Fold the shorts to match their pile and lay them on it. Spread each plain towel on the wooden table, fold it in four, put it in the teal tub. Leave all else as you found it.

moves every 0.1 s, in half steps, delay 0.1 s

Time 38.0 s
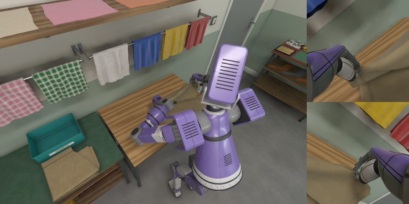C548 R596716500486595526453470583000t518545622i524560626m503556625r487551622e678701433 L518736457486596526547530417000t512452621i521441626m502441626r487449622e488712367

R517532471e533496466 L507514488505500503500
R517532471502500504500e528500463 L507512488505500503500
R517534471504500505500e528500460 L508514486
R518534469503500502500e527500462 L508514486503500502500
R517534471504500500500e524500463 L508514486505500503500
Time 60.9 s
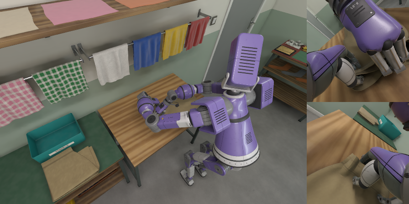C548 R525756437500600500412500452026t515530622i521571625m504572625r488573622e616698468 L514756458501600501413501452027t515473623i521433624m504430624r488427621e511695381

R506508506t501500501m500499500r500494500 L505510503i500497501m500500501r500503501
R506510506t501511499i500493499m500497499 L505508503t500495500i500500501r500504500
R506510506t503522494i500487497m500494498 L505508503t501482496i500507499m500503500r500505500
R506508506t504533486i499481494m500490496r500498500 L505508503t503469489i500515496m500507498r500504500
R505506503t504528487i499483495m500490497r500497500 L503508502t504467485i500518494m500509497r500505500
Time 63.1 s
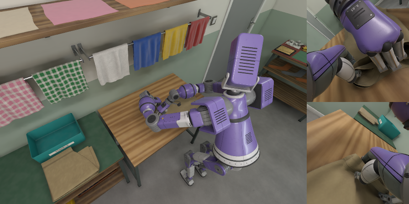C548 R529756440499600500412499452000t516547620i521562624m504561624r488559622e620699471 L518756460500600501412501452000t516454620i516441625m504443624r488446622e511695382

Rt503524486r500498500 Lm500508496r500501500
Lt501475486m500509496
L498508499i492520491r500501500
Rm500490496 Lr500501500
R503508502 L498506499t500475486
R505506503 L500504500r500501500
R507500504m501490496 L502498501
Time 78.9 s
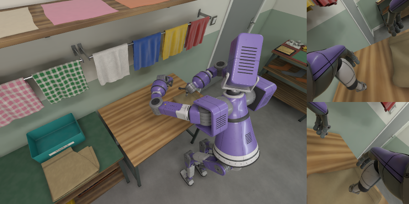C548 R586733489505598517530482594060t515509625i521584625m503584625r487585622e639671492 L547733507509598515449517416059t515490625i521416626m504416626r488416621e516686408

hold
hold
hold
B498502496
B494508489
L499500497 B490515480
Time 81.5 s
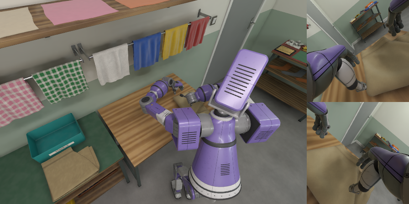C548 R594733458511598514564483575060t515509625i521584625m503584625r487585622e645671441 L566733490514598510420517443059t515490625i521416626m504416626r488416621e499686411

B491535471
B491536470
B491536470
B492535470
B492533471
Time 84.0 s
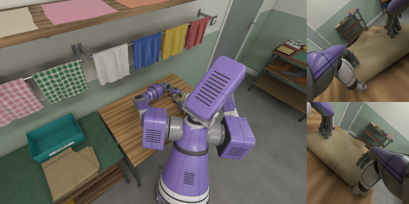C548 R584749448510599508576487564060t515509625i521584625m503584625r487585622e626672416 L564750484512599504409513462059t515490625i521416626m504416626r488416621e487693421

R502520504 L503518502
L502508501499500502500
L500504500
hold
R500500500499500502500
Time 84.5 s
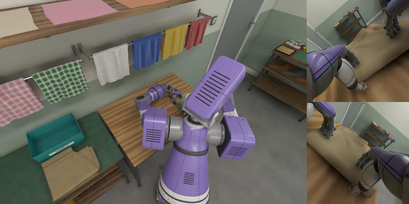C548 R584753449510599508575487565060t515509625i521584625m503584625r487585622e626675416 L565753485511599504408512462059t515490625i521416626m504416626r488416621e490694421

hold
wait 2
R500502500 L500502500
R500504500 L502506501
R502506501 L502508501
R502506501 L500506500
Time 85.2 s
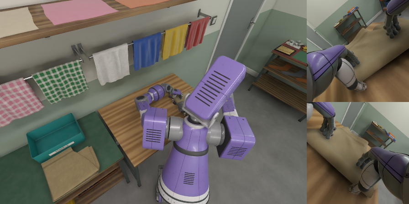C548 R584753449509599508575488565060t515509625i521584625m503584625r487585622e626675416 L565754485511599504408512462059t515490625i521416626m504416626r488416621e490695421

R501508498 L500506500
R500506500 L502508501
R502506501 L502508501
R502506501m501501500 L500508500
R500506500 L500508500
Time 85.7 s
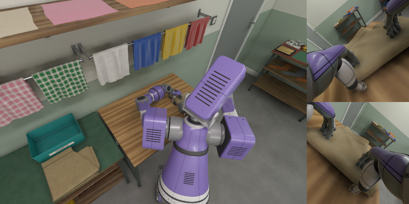C548 R585755449509599508575488565060t515509625i521584625m504584625r487585622e626676416 L565755485511599505408512462059t515490625i521416626m504416626r488416621e491696420

R502506501t500502500i500497500m500498500r500498500 L500508500500500500500t500498500i499502500m500502500r500502500
Rt500504500m500498500r500494500 L502508501t501496500r500506500
R504506505t501514499i499492500m500496500 L503508502t501486498i500507499m500504499r500506500
R506504506t502527496i499486499m500492499r500495500 L506506501t502473496i500514499m501507499
R506504506t502530493i499483497m500490498r500496500 L505506503t502470494i500517498m501510499r500505500
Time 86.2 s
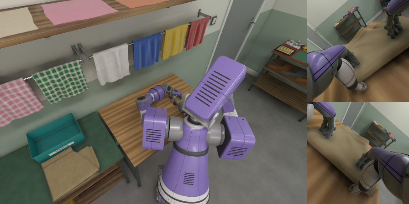C548 R585755449509599508575488565055t515512625i521581625m504582625r487580622e627676415 L566755485511599505408512462054t515488624i521419625m504419625r488420622e492696421

R504502505t503531489i500478495m500486497r500492500 L503504502t503469490i499522496m500514498r500507500
R503504502t501516495i500484497m500489499r500491500 L503506502t501483494i500517496m500512498r500510500
R503504502t500501501i500493499r500491500 L503508502t499498500i500509498m500508499r500510500
R503504502t499495503i500496500m500497501r500494500 L502508501t499503502i500507499r500508500
R505504503t499493503i500499500m500499501r500498500 L502508501t499505503i500503500m500501501r500503500
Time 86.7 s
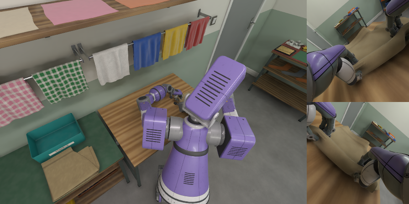C548 R586755450509599508575488565010t517541619i521565624m504568624r487569622e627676415 L568755486512599505408513462010t517459619i521434624m504433623r488431622e493696421

R504506505t499490503i500502501m500501501r500501500 L502506504t498510504i500499501m500498502r500499500
R504506505t499488503i500505501m500503501r500503500 L502508504t498513503i500496501m500496501r500496500
R505504503t499493502i500503501m500500501r501500500 L503508502t499508502i500497501m500499501r500499500
R507504504t500502500i500502501m500501501r500496500 L505506503t499505501
R506504506t501514497i500496500m500498500 L507506504t500498500i500499501r500503500
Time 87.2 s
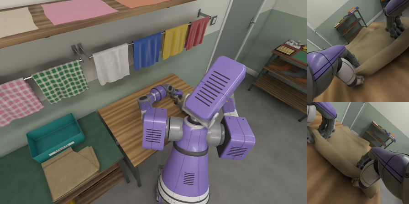C548 R587755451509599508575488565024t515527624i521565624m504567624r487568622e628676415 L568755486512599505408513462024t515473624i521435624m504433624r488432622e495696421

R508504507t502525492i500490498m500496499 L508506502t501493499i500500501r500505500
R508504507t504534484i500483494m500491497r500498500 L506506501t502478494i500508498m500504499
R507504504t503529486i499484494r500497500 L505506503t504466486i499516494m500508497r500503500
R507506504i499484494m500492497 L505506503t504466484i499518493m500510497r500503500
R507508504t503525487i499483494m500492498r500497500 L505508503
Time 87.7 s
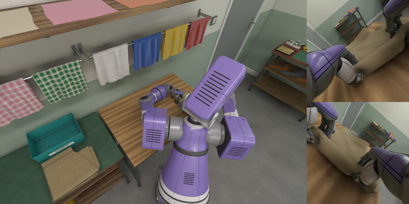C548 R588755452509599508575488565006t517541621i521561624m504563623r487564622e629675415 L570755487512599505408513462008t517461621i521438624m504437623r488437622e497696422

R507506504t503526487m501491498r500497499 L505510503t503475487i500518494r500503500
R507506504i500482493m501491497 L503510502t503474486i500518493m501508497
R507506504t503527486i500481493m501491497r500497500 L504508500i500519493m501509497r500503499
R509506505 L506508501t503473486r500503499
Rr501497500 L506508501m500509497
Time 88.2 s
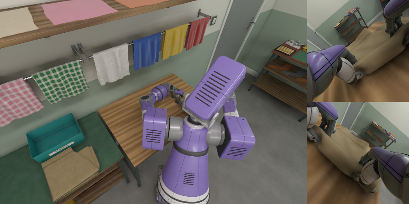C548 R589755453509599508575488565004t517542621i521562624m504562624r487561622e630675415 L571755488512599505409513462005t516459621i520439624m505439623r488439622e498695422

R506506501t503527485i499480492m500490496 Li499519493m500509497r500503500
Rt503528485
hold
Rr500498499 L500508500t503472485i499520492m500510496r500503499
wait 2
L500508500t503471485r500503499
hold
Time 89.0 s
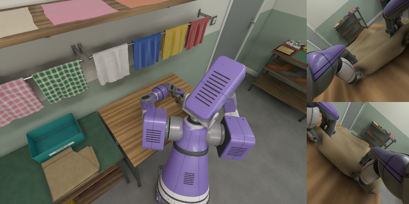C548 R590755454509599508575488565004t517542621i520562624m504561624r488559622e630675415 L572754488512599505408513462004t517459621i522440625m504440624r487441622e499695422

Ri501479492
hold
R504506500r500498500 Lm501510496
R507498504m500490496 L503500502
R510490506501500498500 L509490505500500500500
R516478509502500497500r500497499 L514478508501500498500m500511496r500503499
R520466509502500497500t502529485 L517466510502500497500t503471484i498521491
R520458509502500497500m501490496 L519458511500500496500r501503499
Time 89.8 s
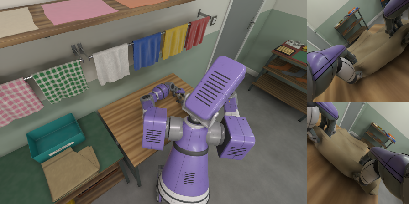C548 R592752455510599509575486565004t518542621i521561625m504560624r487559622e632673414 L574752489512599505408513462004t517459622i522440625m504440624r487441622e500694423

R521454512502500497500i499478491 L522454513500500496500t503470484
R520452514502500497500t503529484e515464497 L522452513502500497500
R522452513503500495500m500489495r500497499e513462498 L522452513502500497500r500503499
R520454509503500495500 L521452512503500495500m501511495
R517452510502500497500 L518452508501500494500
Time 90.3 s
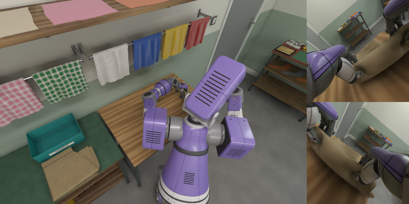C548 R598739458514598511574482564004t518542622i520562625m504560625r487558622e637664414 L580739492516599507409517462004t518459622i524440625m504440625r488442622e503689426

R516448512503500495500t503530484 L516448509501500494500
R514450508503500495500 L514452508503500495500
R512450507505500496500i500477491e507468495 L514450508503500495500
R510450506506502494500m501489495e507466495 L512450507501500494500
R510448506504502493500t502530483e505470496 L510448506502500492500r500504499
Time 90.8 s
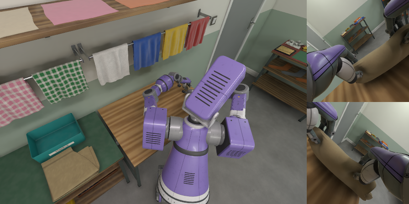C548 R602726461517597515573477564004t518542622i522562625m504560625r487558622e640656412 L584726495521597509410523463004t518458622i524440625m505440625r487442622e504684427

R510448506504500493500m501488495r501497499e506470494 L509448505504500493500
R509448505506500494500t501532482e503470495 L509448505504498493500
R509446505506500494500 L509444505502500492500e496476507
R510448503504500493500 L509448505502500492500m500512495
R509446505504500493500i494477490e501456491 L508444507504500493500
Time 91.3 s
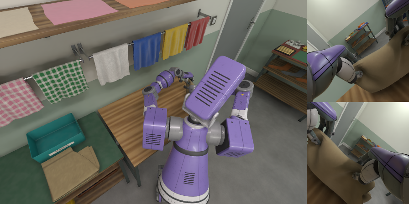C548 R605711462523595519572470562004t520542623i526561626m505560625r487557622e642648410 L587712496527596511412529463004t518458622i524439625m505440625r487442622e504679429

R507448504506500494500e495450493 L509448505504500493500r501503499
R507444504506500494500r500497500e494456490 L509446505502500492500
R507448504504500493500e499466490 L507450504502500492500i496522491
R507448504504500493500e498460487 L507448504504500493500
R507448504505500496500r500497499e493450484 L509444505504500493500
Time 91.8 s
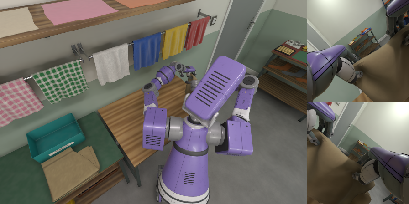C548 R608697464529593524570463561004t520542623i526561626m505560625r487557623e641637408 L590697498534593514414536464004t518458622i523439625m504440625r487442622e504674430

R507458504505500496500e497460485 L508460502501500494500t503470484i497523490
R505468503503500495500 L505468503
R503476502502500497500 L503476502502500497500r500503499
R502488501m500488494
L500496500
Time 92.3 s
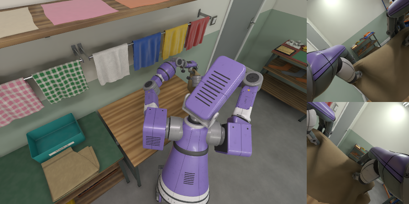C548 R610686465532591527568458560004t520542623i526561626m505560625r487557623e641629405 L592686499538591516416541465003t516458622i516439625m504440625r487443622e506670431

R500498500
hold
hold
hold
hold
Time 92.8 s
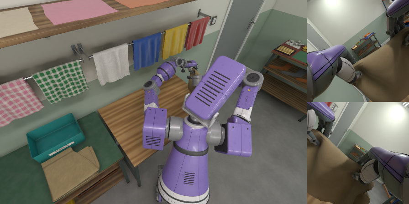C548 R610685465532591527569458559004t520542623i526561626m505560625r487557623e641629404 L592686499539591516416542465003t516458622i516439625m504440625r487444622e506670431

hold
hold
hold
hold
hold
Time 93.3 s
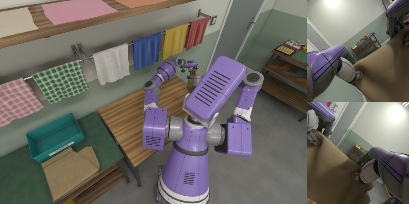C548 R610685465532591527569458559004t520542623i526561626m505560625r487557623e641629404 L592686499539591516416542465003t516458622i516439625m504440625r487444622e506670431

hold
hold
hold
hold
hold
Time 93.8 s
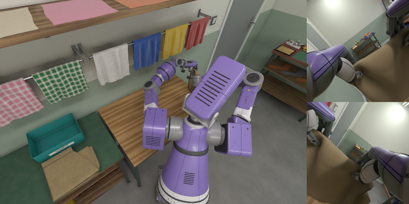C548 R610686465532591527569458559004t520542623i526561626m505560625r487557623e641629404 L592686499539591516416542465003t516458622i516439625m504440625r487444622e506670431

hold
hold
hold
hold
hold
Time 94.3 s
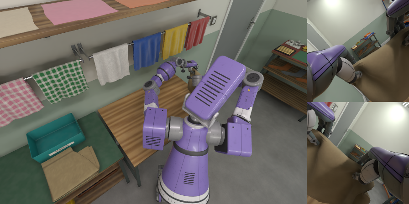C548 R610686465532591527569458559004t520542623i526561626m505560625r487557623e641629404 L592686499539591516416542465003t516458622i516439625m504440625r487444622e506670431

hold
hold
hold
hold
hold
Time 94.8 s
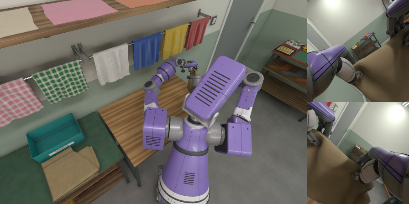C548 R610686465532591527569458559004t520542623i526561626m505560625r487557623e641629404 L592686499539591516416542465003t516458622i516439625m504440625r487444622e506670431

R498500499500496500500 L493500496500494500500
R496500500500490500500 L484500491500490500500
R492498498501484498500 L475498488500484500500
R490498497501480498500 L468498484500480500500
R490498497500476500500 L461500480500476500500
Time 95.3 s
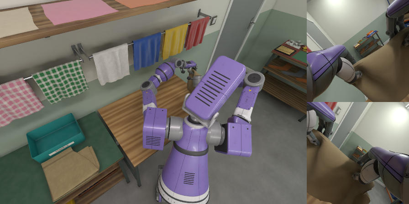C548 R609686465531591529564458564004t520542623i526561626m505560625r487557623e642629403 L589686498537591519419542459003t516458622i516439625m504440625r487444622e499670430

R488500497499474502500 L458500476500474500500
R487500499500472500500 L459498474498474499500
R487500499500472500500e522496483 L461500475498474499500
R486500501500474500500e519494483 L461500475500474500500
R486498501500474500500 L461500475499474502500e462498485
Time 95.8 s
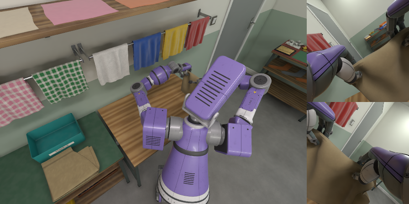C548 R605686465522591536546458578004t521541623i526561626m505560625r487556623e648628399 L578686492532591527431542441003t515458622i516439625m504440625r487444622e484670426

R486498501500474500500 L464500474497474501500e470500487
R485498503502472501500 L465498473500472500500e470500487
R484500504500472500500 L463500472500472500500e475504488
R482500503500472500500 L463498472500472500500
R481498505500474500500 L465498473500474500500
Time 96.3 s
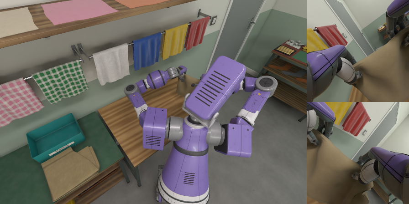C548 R601686466513591540525458587004t521541623i526561626m505559625r487556623e654629395 L567686485524591534449542425003t515458622i516439625m504440625r487444622e475671423

R481500505499474502500 L468500472499474502500
R481498505499472502500 L468498472499472502500t505469483
R481500505502472501500 L470498471500472500500
R481500505502476501500e509504492 L474500473500476500500
R481498505500478500500e507500492 L476500477499478502500
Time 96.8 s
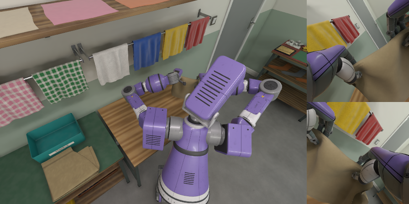C548 R595686467502591542502458591003t522542623i526561626m505559625r487556623e659632392 L558685477515591540470542415003t515458622i516439625m504440625r487443622e471672420

R485498505500482500500e506500494 L481500482499482502500
R492500502500488500500 L487500486499488502500
R496498500
hold
hold
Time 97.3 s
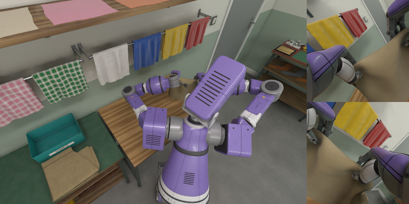C548 R591686468496591542489458590003t522542623i526561626m505559625r487556623e660631391 L553685473508591541482542411004t515458622i516439625m504440625r487443622e471672421

hold
R500500500
B498502502
B493506508
L497498498 B485512518
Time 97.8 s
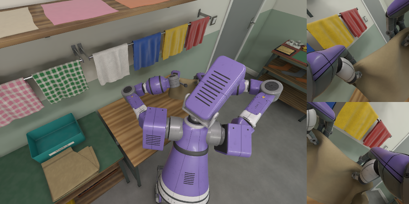C548 R590686468496591542489458590003t522542623i526561626m505559625r487556623e659631391 L552686473508591541482541411004t515458622i516439625m504440625r487443622e471672420

L493496496501498498500 B476518528
L494496494 B469523536
B463527542
B458530548
B455532551
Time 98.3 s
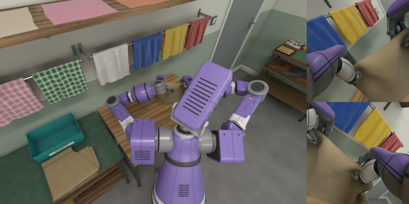C548 R559686457491591541478458588003t522542623i526561626m505559625r487556622e641631389 L521686456503591542494542409004t515458622i516439625m504440625r487443622e451673398

B455532552
B455532553
B458530549
B460529546
B465525541
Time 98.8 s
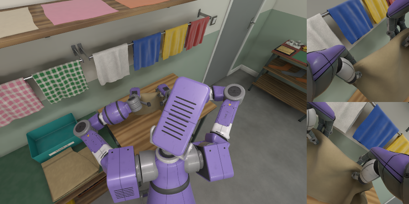C548 R516686432483591539461458582003t522542623i526561626m505559625r487556622e609631382 L478685424495591542512542410004t514458622i516439625m504440625r487443622e420673353

B471521534
B479516525
B487510516
Rm500489495 B494504507
B499502502
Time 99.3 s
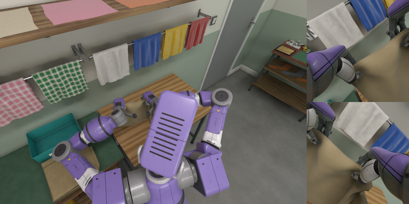C548 R495685415479591537453458577003t522542623i526561626m505559625r487555622e590631374 L459685403491591541521542412004t514458622i516439625m504440625r487443622e407673323

B500504502
Rr501498499 B500509504
R495498497500498500500m500489495 Lr501503499 B499513506
B498516508
B497519511
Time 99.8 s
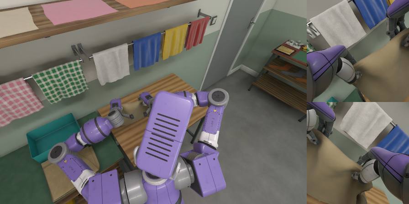C548 R489685414478591536451458577003t523541623i526561626m505558625r488555622e586632374 L453685402490591541522542412004t514458622i516439625m504440625r487443622e403673320

B496522512
B496525514
B496527515
Rt498533482 B496530516
B496532517
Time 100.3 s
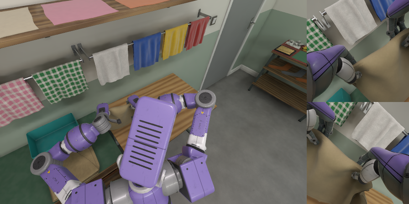C548 R471686406476591535448458574003t523541623i526561626m505558625r488555622e570632371 L435685392488591540527542413004t514458622i516439625m504440625r487443622e390673309

B496534519
B495535519
B495537520
B495537520
B495538521
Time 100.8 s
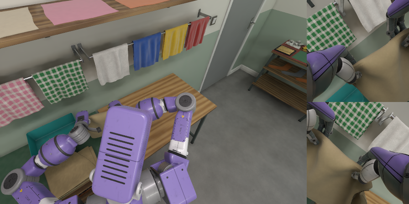C548 R444685394474591533442458570003t523542623i526561626m505558625r488555622e546632366 L410685377485591539533542415004t514458622i516439625m504440625r487443622e371673291

B494538521
B494538521
R503498499 B495538521
B495537520
B495536519
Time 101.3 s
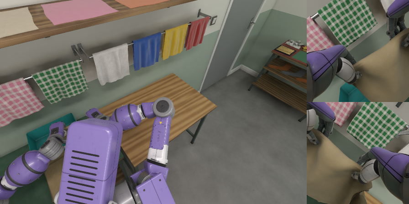C548 R416685377471591531437458565003t523542623i526561626m505558625r488555622e520632358 L383685358482591538540542418004t514458622i516439625m504440625r487443622e352673269

B496534518
B496533518
B496530517
B496528516
B496526514
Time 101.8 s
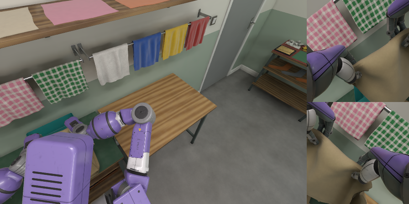C548 R393685362469591529433458561003t523542623i526561626m505558625r488555622e498632349 L361685340479591536545542421004t514458622i516439625m504440625r487443622e336673249

B497523512
B498519510
B498517509
B498513507
B499510505
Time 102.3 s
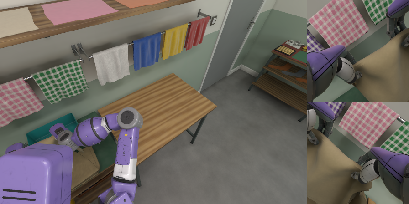C548 R379685352468591528430458558003t523542623i526561626m505558625r488555622e484632343 L349685329478591536548542423004t514459622i516439625m504440625r487443622e326673236

B499506504
hold
hold
hold
hold
